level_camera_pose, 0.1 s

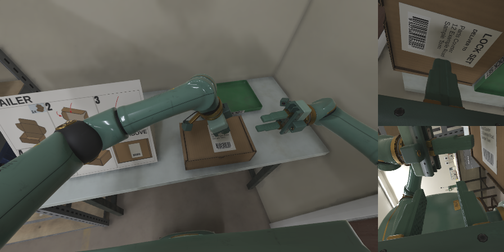R 228 408 304, -98 2 -22, 1 100 0, 40. L 122 463 319, 46 88 7, -17 0 99, 0. Base. Camera 581, 0 81 59, 100 0 0
R557602326402502478501600500040 L531616330546588507483500599000 B500500500

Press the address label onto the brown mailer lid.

L530618329546588508484500599000
